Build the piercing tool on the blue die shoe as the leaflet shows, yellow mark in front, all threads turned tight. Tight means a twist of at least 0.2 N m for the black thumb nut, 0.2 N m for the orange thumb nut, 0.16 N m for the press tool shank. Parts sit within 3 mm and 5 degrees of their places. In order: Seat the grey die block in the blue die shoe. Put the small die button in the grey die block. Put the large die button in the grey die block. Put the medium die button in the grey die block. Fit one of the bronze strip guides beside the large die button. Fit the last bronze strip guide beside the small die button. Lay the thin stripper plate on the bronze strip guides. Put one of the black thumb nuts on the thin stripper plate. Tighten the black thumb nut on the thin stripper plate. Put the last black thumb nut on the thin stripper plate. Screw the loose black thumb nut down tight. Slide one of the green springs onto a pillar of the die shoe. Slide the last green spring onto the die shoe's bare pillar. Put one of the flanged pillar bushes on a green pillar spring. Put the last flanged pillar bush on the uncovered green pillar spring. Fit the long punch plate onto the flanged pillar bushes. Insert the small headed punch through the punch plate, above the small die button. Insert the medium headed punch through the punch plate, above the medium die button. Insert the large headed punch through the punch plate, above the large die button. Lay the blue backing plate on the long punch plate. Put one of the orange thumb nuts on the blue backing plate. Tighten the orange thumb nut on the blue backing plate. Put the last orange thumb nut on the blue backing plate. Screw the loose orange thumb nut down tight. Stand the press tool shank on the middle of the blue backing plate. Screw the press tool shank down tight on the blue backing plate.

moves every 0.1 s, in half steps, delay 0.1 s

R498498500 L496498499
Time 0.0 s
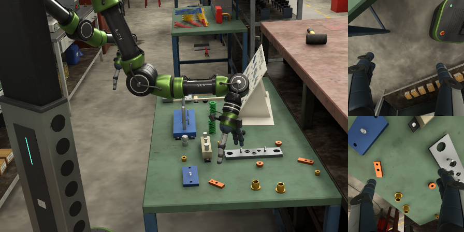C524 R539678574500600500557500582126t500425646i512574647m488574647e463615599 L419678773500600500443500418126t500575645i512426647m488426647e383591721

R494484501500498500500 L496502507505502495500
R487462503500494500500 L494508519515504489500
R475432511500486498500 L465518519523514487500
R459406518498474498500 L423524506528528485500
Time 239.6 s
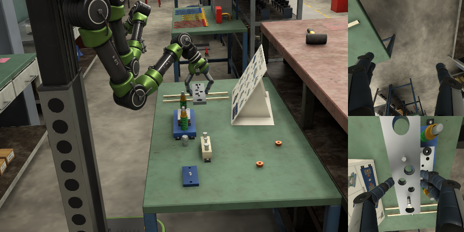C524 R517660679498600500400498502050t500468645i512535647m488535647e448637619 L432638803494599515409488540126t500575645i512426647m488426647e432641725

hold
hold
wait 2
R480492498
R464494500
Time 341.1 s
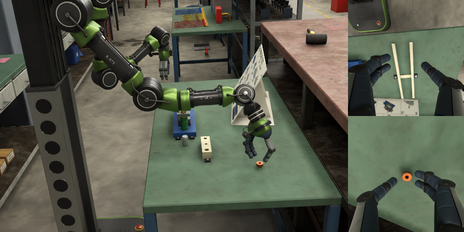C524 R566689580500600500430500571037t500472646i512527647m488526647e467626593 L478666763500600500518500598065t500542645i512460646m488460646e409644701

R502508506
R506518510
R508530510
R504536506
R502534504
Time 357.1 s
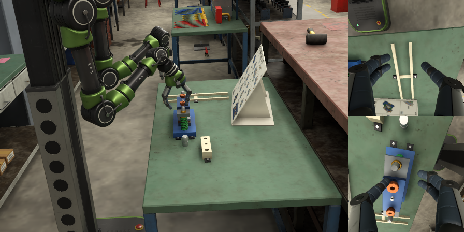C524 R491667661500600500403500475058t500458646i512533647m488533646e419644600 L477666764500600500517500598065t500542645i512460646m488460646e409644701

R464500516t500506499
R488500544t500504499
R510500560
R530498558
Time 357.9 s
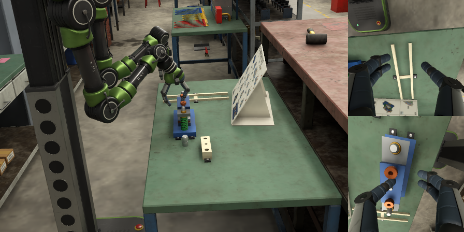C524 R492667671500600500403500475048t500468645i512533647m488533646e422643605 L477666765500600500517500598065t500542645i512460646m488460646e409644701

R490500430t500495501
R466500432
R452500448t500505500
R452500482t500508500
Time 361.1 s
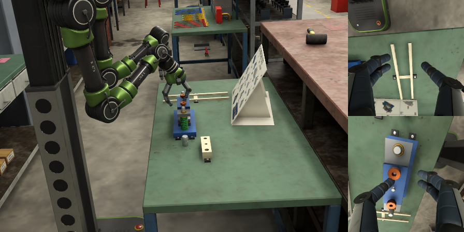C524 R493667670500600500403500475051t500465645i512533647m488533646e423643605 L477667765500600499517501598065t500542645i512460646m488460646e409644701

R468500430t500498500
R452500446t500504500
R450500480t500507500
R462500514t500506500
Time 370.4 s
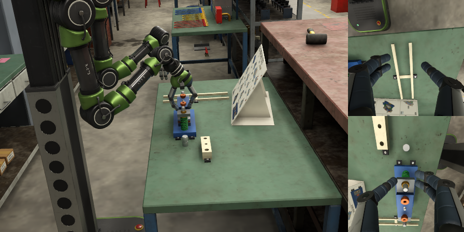C524 R499664644500600500401500489037t500473645i512527647m488526646e418644598 L477666764500600500517500598065t500542645i512460646m488460646e409644701

R508590408498522500500
R502576434500518498500
R500562460500512498500
R498538482
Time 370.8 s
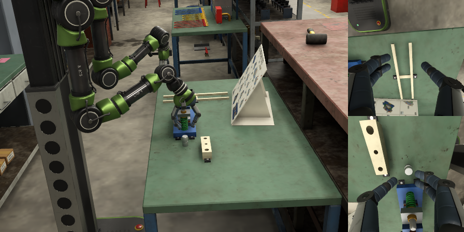C524 R501678629500600500400500499037t500473645i512527647m488526646e409644592 L477666764500600500517500598065t500542645i512460646m488460646e409644701

hold
hold
hold
hold
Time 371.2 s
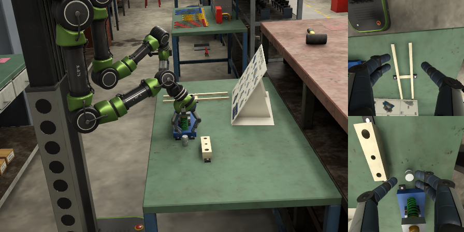C524 R501682628500600500400500501037t500473645i512527647m488526646e407644591 L477666764500600500517500598065t500542645i512460646m488460646e409644701

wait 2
R492508506
R488520512
R486534514
R490540510
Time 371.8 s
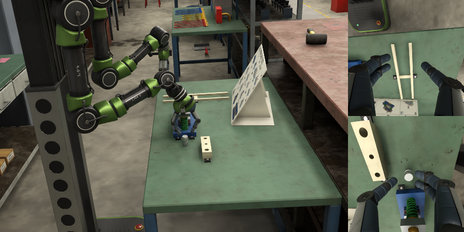C524 R500683629500600500400500501037t500473645i512527647m488526646e407644590 L477666764500600500517500598065t500542645i512460646m488460646e409644701

R494540504
R496534502
R498522500
hold
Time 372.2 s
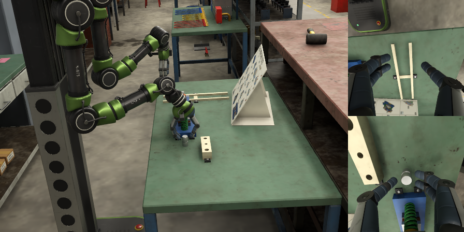C524 R499690630500600500400500501037t500473645i512527647m488526646e406644590 L477666764500600500517500598065t500542645i512460646m488460646e409644701

hold
hold
Rt500504500i500495500m500496500
Rt500505500i500494500m500495500
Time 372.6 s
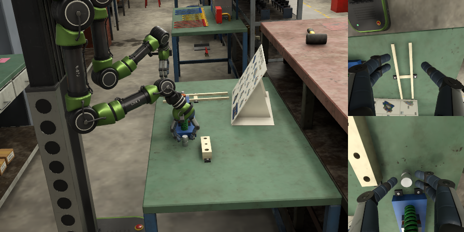C524 R499691630500600500400500501037t500473645i512527647m488526646e405644590 L477666764500600500517500598065t500542645i512460646m488460646e409644701

Rt500505500i500494500
Rt500505500i500494500m500495500
Rt500505500i500494500m500495500
Rt500505500i500494500m500495500
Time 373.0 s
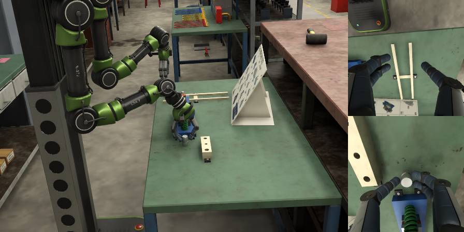C524 R499691630500600500400500501024t500479645i512519647m488520646e405644590 L477666764500600500517500598065t500542645i512460646m488460646e409644701

Rt500505500i500494500m500495500
Rt500499500i500499499m500495500
Rt500503499i500497499m500499500
Rt500508497i500493497m500496498
Rt500511496i500492497m500494497
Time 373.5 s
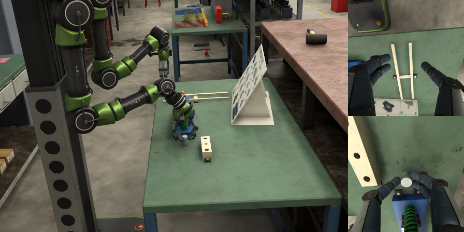C524 R499691630500600500400500501019t500481646i512516647m488517647e405644590 L477666764500600500517500598065t500542645i512460646m488460646e409644701

Ri500492497
hold
hold
R498476500
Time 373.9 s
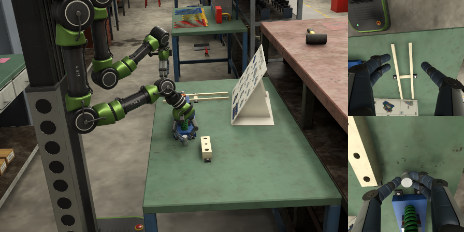C524 R499691630500600500400500501016t500483645i512515647m488516646e405644590 L477666764500600500517500598065t500542645i512460646m488460646e409644701

R498452502
R504420508500498500500
R510396516500494500500
R520378532498488500500t500510496i500491497m500493497
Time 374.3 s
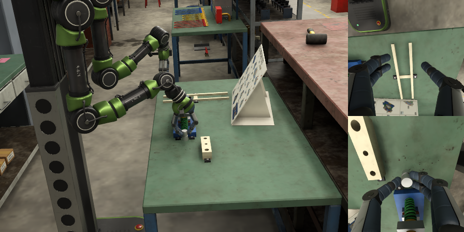C524 R499683631501600500400501500016t500483645i512515647m488517646e406644590 L477666764500600500517500598065t500542645i512460646m488460646e409644701

R526372548498482502500t500511496i500490497m500491497
R530378570498478502500t500513495i500489496
R528388586500476502500
R518402604500476502500
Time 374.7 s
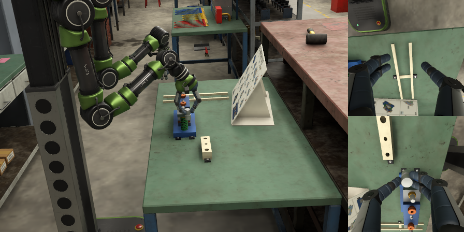C524 R504662640500600499401500490016t500483645i512515647m488517646e418644597 L477666764500600500517500598065t500542645i512460646m488460646e409644701

R506420618500476502500t500512496m500490497
R488446628500478502500
R470474632500482500500
R462506622500484500500
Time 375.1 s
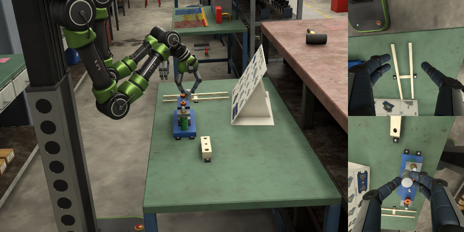C524 R505650661499600498403499476016t500483645i512515647m488516646e432641609 L477666764500600500517500598065t500542645i512460646m488460646e409644701

R460530606500484500500
R470542574500486502500
R482544542
R494532516502496500500
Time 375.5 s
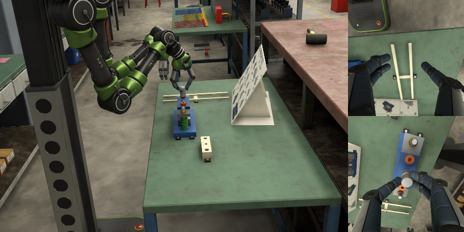C524 R499654678499600497405498468016t500483645i512515647m488516646e433639616 L477666764500600500517500598065t500542645i512460646m488460646e409644701

hold
R498504498
hold
hold
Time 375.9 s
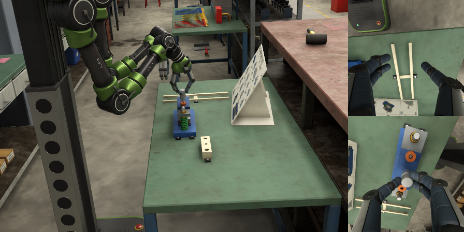C524 R499658679499600498406498467016t500483645i512515647m488516646e432639616 L477666764500600500517500598065t500542645i512460646m488460646e409644701

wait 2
R500500498
R500504498500500502500
R500506498
R500508498500500502500
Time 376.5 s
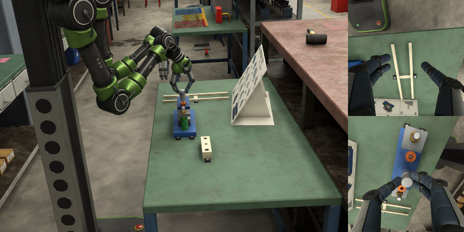C524 R499658679499600498406498467016t500483645i512515647m488516646e432639616 L477666764500600500517500598065t500542645i512460646m488460646e409644701

R498508498
R498510498
R498508498
hold
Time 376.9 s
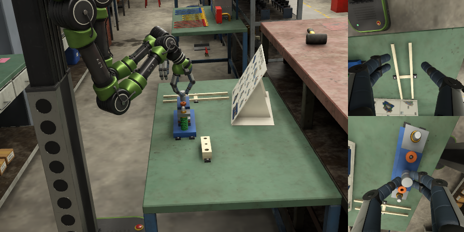C524 R499660679498600498406497467016t500483645i512515647m488516646e432639615 L477666764500600500517500598065t500542645i512460646m488460646e409644701

R498498498
R498498496
hold
hold
hold
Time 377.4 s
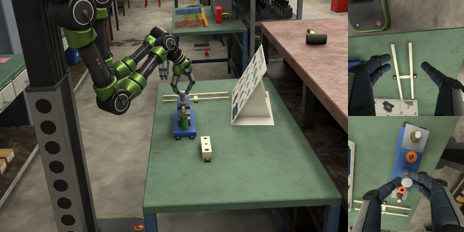C524 R499660679498600498406497467016t500483645i512515647m488516646e432639615 L477666764500600500517500598065t500542645i512460646m488460646e409644701

hold
Rt500509497i500493498m500493498
Rt500502499i500498499m500498499
Rt500499500i500501500m500501500
Rt500498500i500502500m500502500
Rt500497500i500503500m500503500
Rt500496500i500505500m500504500
Rt500487500i500514500m500513500
Rt500487500i500515500m500513500
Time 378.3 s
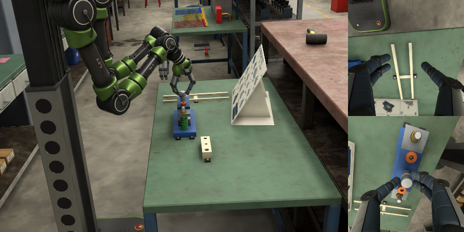C524 R499660679498600498406497467023t500479645i512518647m488520647e432639615 L477666764500600500517500598065t500542645i512460646m488460646e409644701

hold
hold
hold
hold
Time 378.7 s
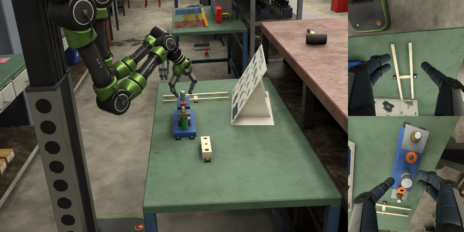C524 R499660679498600498406497467050t500466645i512533647m488532647e432639615 L477666764500600500517500598065t500542645i512460646m488460646e409644701

R494498496
R476500492502500496500
R460500484504500494500
R462500468
R470498454
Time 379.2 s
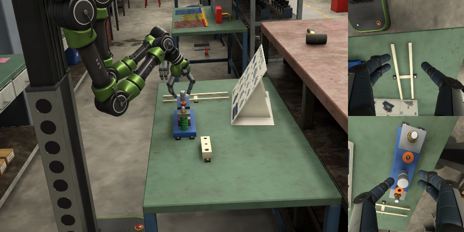C524 R496660678499600499406499467050t500466645i512533647m488533647e429640613 L477666764500600500517500598065t500542645i512460646m488460646e409644701

R466500454
R456500468t500505500
R450500494t500507500
R452500520
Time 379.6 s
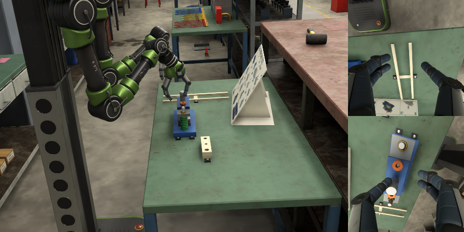C524 R491660672501600500406501467055t500462646i512533647m488533647e424642607 L477666764500600500517500598065t500542645i512460646m488460646e409644701

R470500544t500504499
R492500554
R520500546
R540500530t500497501
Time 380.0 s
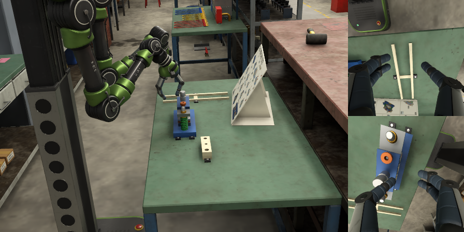C524 R485660677501600500406501467046t500470645i512533647m488533647e423642608 L477666764500600500517500598065t500542645i512460646m488460646e409644701

R548500500t500495501
R544500474t500493501
R528500452t500493501
R510500434t500493501
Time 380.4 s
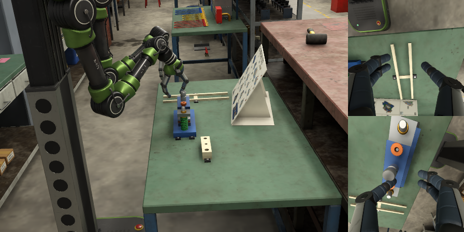C524 R491660681500600500406500466046t500470645i512533647m488533647e427641612 L477666765500600499517501598065t500542645i512460646m488460646e409644702

R482500436
R458500458t500505500
R448500492t500507500
R452500522t500506499
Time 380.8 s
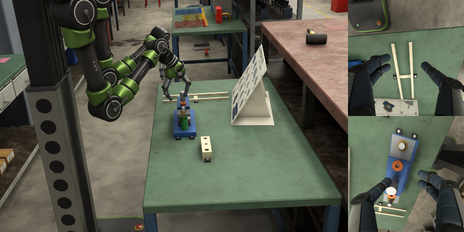C524 R491660671500600500406500466056t500461646i512533647m488533647e424642607 L478666764500600500518500598065t500542645i512460646m488460646e409644701

R472500546
R496500554
R522500546
R540500528
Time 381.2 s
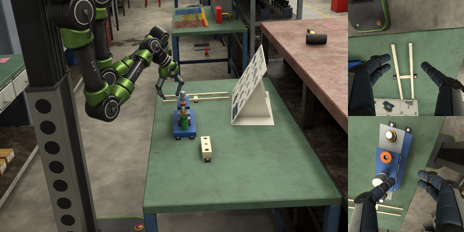C524 R485660677501600500406501467047t500469645i512533647m488533647e423642608 L477666764500600500517500598065t500542645i512460646m488460646e409644701

R548500500t500496501
R544500474t500495501
R528500452t500494501
R510500434t500495501
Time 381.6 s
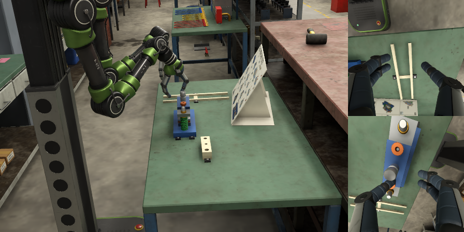C524 R491660681500600500406500466047t500469645i512533647m488533647e427641612 L477666765500600500517500598065t500542645i512460646m488460646e409644702

R480500438
R458500460t500505500
R448500492t500507499
R452500522t500507499
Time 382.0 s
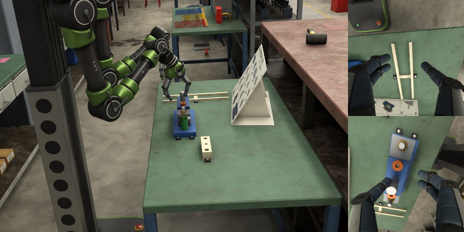C524 R491660671500600500406500467056t500460646i512533647m488533647e424642607 L478666764500600500518500598065t500542645i512460646m488460646e409644701

R472500544
R496500552t500502500
R522500544
R540500528t500497501
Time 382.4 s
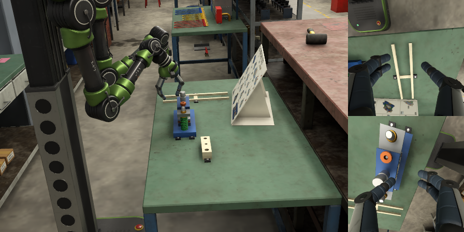C524 R485660677501600500406501467047t500470645i512533647m488533647e423642608 L477666764500600500517500598065t500542645i512460646m488460646e409644701

R548500500t500495501
R544500474t500494501
R528500452t500494500
R510500434t500493500
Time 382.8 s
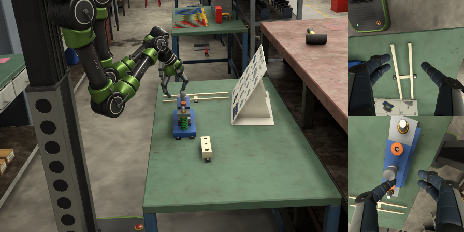C524 R491660681500600500406500465046t500470645i512533647m488533647e427641612 L477666765500600499517500598065t500542645i512460646m488460646e409644702

R482500436
R460500456t500505500
R448500490t500508500
R452498522t500508500
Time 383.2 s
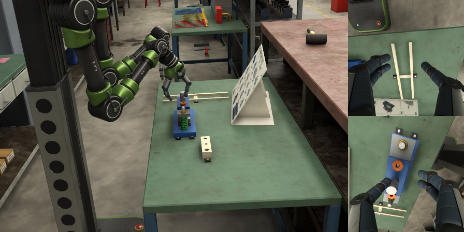C524 R491661671500600500406500467057t500459646i512533647m488533647e424642607 L478666764500600500518500598065t500542645i512460646m488460646e409644701

R472500546
R492500552t500503500
R502500538
Rt500498500
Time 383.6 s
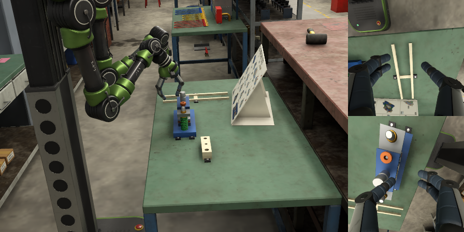C524 R485661677501600500406501467046t500470645i512533647m488533647e423642608 L477666764500600500517500598065t500542645i512460646m488460646e409644701

Rt500497500
hold
Rt500497500
Rt500497500
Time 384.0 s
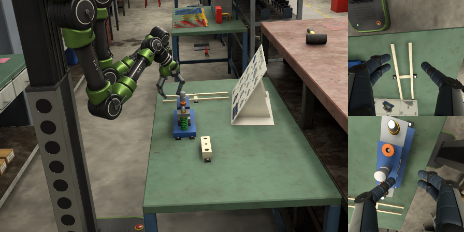C524 R486661680500600500406500467048t500468645i512533647m488533647e424642610 L477666764500600500517500598065t500542645i512460646m488460646e409644701

R512500502
R528500508
R542500502t500497500
R546500484
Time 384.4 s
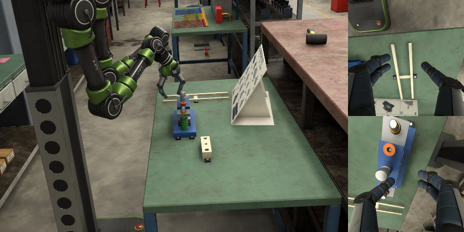C524 R487661680500600500406500466049t500468645i512533647m488533647e425642611 L477666764500600500517500598065t500542645i512460646m488460646e409644701

R536498462t500495501
R520500442
R490500434
R460500442t500504500
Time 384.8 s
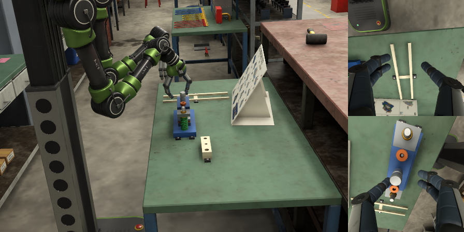C524 R493660679500600500406500466055t500461646i512533647m488533647e427641611 L477667765500600499517501598065t500542645i512460646m488460646e409644701

R446500468t500506500
R450498502t500505499
R472498536
R496500558
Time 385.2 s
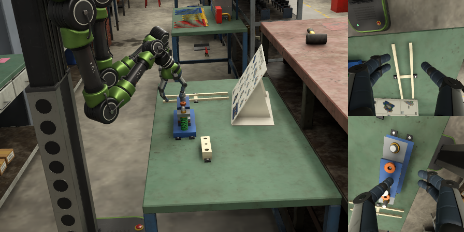C524 R488661670501600500406501467052t500464646i512533647m488533647e421643605 L477666764500600500517500598065t500542645i512460646m488460646e409644701

R518500562
R534500556t500496501
R542500530t500492502
R542500496t500491502
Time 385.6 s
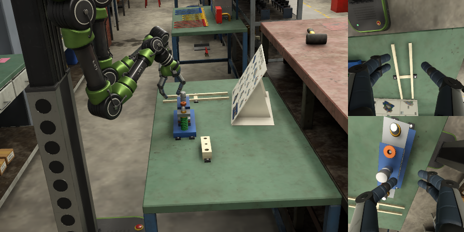C524 R488660680501600500406500467044t500472644i512533647m488533647e425641611 L477666764500600500517500598065t500542645i512460646m488460646e409644701

R526500464t500494501
R504498438
R478498432
R458500438t500503499
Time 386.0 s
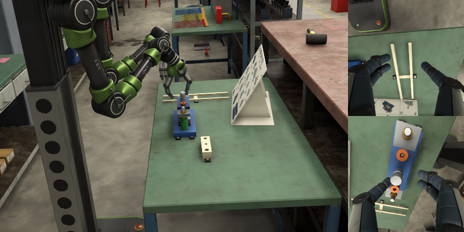C524 R494661677500600500406500466056t500460646i512533647m488533647e427641611 L478667765500600500517500598065t500542645i512460646m488460646e409644701

R452500466t500507499
R456500500t500508499
R474498534
R496500558
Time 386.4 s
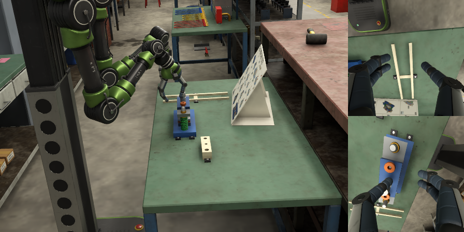C524 R487661670501600500406501467052t500464646i512533647m488533647e421643605 L477666764500600500517500598065t500542645i512460646m488460646e409644701

R518500562
R534500556
R542500532t500492502
R542500498t500490502
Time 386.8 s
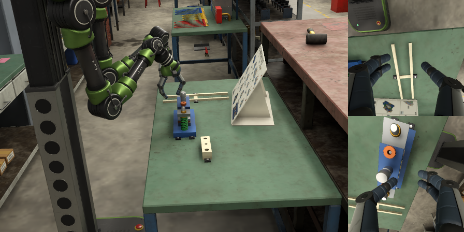C524 R487661679501600500406500467043t500473644i512533647m488533647e425641611 L477666764500600500517500598065t500542645i512460646m488460646e409644701

R526500464t500493501
R504498438t500498500
R478498432t500501500
R458498438t500506499
